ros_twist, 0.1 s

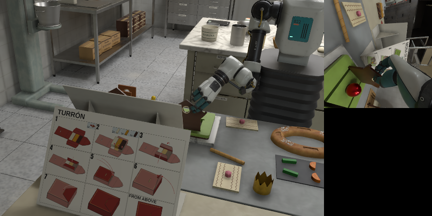R 541 -332 134, 11 -65 -76, 99 12 4, 3, tips 15 39 124, 24 56 125, 6 56 125, -10 43 56, -22 42 51. Base. Camera 1674 -39 730, -83 -31 -46, -38 92 5

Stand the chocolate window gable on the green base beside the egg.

twist: {linear: {x: 0.000, y: 0.016, z: -0.019}, angular: {x: -0.11, y: -0.02, z: 0.00}}
gripper: {position: 0.000}
thumb: {thumb_x: 0.000, thumb_y: 0.000, thumb_z: 0.000}
index: {index_x: 0.000, index_y: 0.000, index_z: 0.000}
middle: {middle_x: 0.000, middle_y: 0.000, middle_z: 0.000}
ring: {ring_x: 0.000, ring_y: 0.000, ring_z: 0.000}
little: {little_x: 0.000, little_y: 0.000, little_z: 0.000}
cmd_vel: {linear: {x: 0.000, y: 0.000}, angular: {z: 0.00}}
